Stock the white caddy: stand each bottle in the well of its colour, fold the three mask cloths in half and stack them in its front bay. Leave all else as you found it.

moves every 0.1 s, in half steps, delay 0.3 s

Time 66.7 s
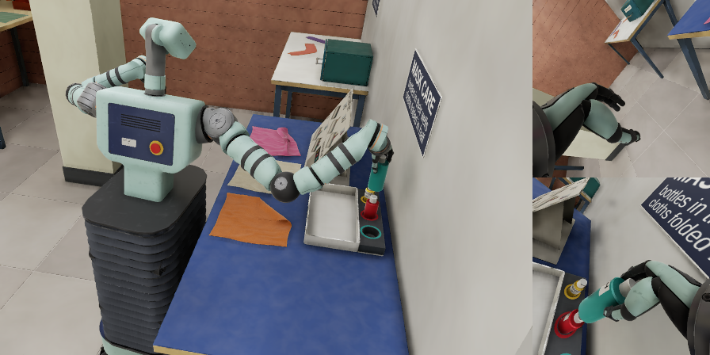C533 R602672542513598514567481571043t512511604i518567605m504566605e524675510 L396688694502599510474510404050t512492605i518429606m503429606e321678662

R493546451498512500500
R497562467500510502500
R499570479500510500500e484554515
R499568487500508500500e487554520
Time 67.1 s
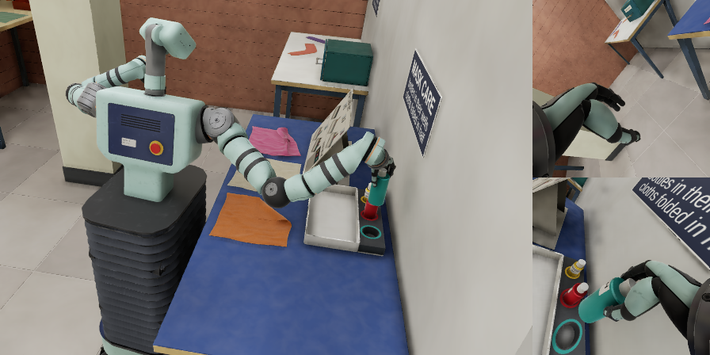C533 R600676526514598513574481565043t512511604i518567605m504566605e519679506 L396688694502599510474510404050t512492605i518429606m503429606e321678662

R497558493
R497540497
R496522499
R498506500
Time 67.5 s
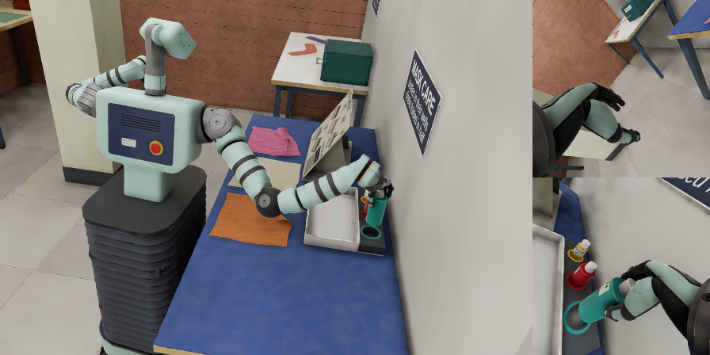C533 R600692521515598512578481559043t512511604i518567605m504566605e515689509 L396688694502599510474510404050t512492605i518429606m503429606e321678662

R498498500
hold
hold
hold
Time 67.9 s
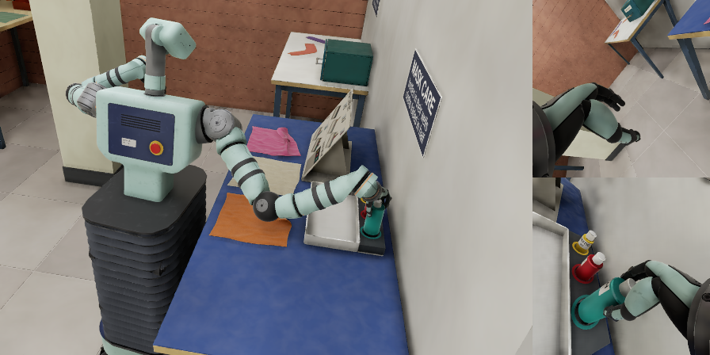C533 R599699521515598512578481559043t512511604i518567605m504566605e513693510 L396688694502599510474510404050t512492605i518429606m503429606e321678662

R498496500
R498500500
R500504500
R498508500
R498510500
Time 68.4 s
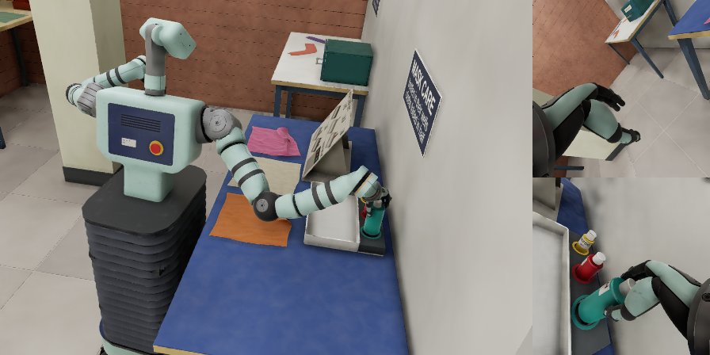C533 R600699521515598512578481559043t512511604i518567605m504566605e514693510 L396688694502599510474510404050t512492605i518429606m503429606e321678662

R498512500
R496514499
R497514497
R499512498
